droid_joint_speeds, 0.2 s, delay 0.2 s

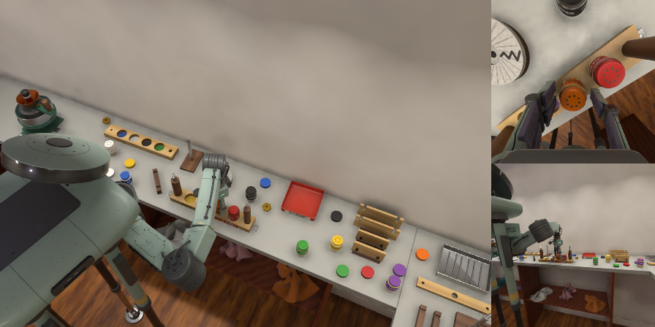R joints 102 108 -73 133 115 -90 57, 507 -167 65, 0 0 -100, -39 -92 0, 56. Torso joints 617. Base. Camera -64 -782 1405, 46 39 -80, 63 -77 -1

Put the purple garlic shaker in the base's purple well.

[0.02, 0.07, 0.27, -0.26, 0.22, -0.26, -0.14, 0.54, -0.001, 0.000, 0.000, 0.00]
